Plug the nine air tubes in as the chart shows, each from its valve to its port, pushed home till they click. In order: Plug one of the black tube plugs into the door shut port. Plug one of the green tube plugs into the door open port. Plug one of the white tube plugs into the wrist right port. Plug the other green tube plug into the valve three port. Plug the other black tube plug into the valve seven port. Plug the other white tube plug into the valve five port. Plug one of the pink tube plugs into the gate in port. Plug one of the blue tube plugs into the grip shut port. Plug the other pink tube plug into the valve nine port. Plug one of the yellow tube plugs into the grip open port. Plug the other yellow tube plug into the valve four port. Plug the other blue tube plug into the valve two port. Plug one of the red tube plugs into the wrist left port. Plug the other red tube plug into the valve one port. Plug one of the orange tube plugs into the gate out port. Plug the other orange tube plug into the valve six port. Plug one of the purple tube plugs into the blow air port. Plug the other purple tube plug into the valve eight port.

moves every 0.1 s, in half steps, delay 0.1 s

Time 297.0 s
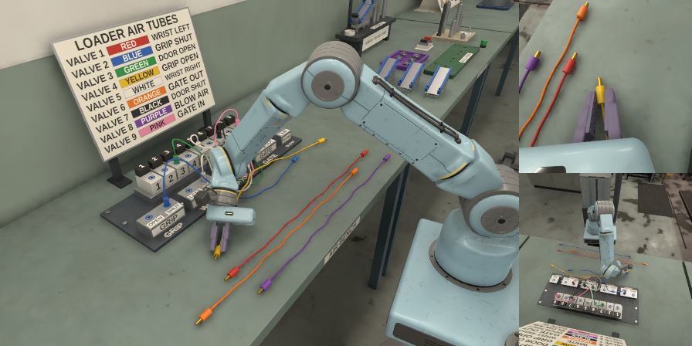C534 R469656399486562423402501518011e529565419

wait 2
R500486500
R500472500504500500500
R500460500512498497500
R496454500520494496500
R492446501528492495500
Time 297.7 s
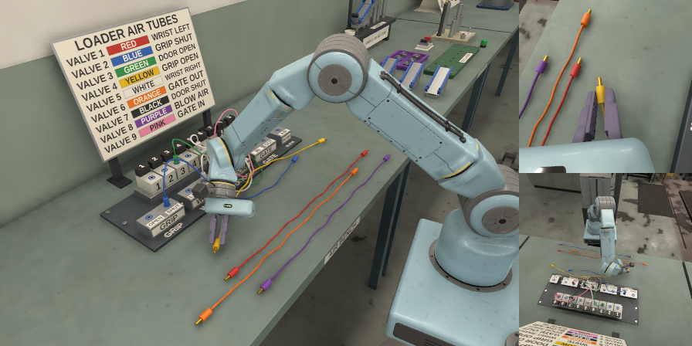C534 R469649399488566426401501517011e531561417

R492442503532492496500
R490440503534492496500
R490442503536492496500
R488446501536492496500
R488450501534492496500
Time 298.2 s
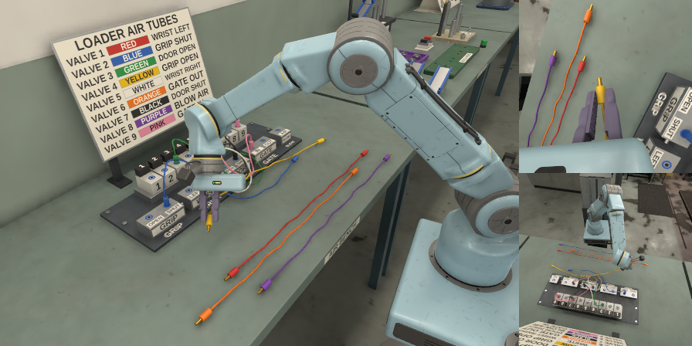C534 R466633399496586450400501509011e537552404

R484452504534492498500
R482452504534492498500
R479456507534492498500
R473458509536492500500
R469462508536490500500
